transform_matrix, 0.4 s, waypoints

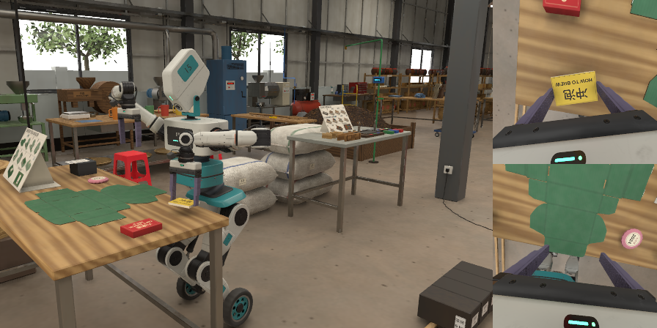R 357 -108 239, 0 0 -100, 0 -100 0, 128. L 390 335 49, 9 1 -100, 26 -96 1, 104. Base. Camera 1410 1633 556, -72 -67 -21, -68 73 0
right matrix: 1.000 0.000 0.000 0.357 0.000 -1.000 0.004 -0.108 0.000 -0.004 -1.000 0.239; gripper: 0.128
left matrix: 0.961 0.263 0.089 0.390 0.263 -0.965 0.013 0.335 0.089 0.011 -0.996 0.049; gripper: 0.104
base: 0.000 0.000 0.000

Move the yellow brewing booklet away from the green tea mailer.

right matrix: 1.000 0.000 0.001 0.357 0.000 -1.000 0.002 -0.108 0.001 -0.002 -1.000 0.239
left matrix: 0.961 0.262 0.083 0.381 0.261 -0.965 0.021 0.350 0.086 0.002 -0.996 0.048; gripper: 0.098
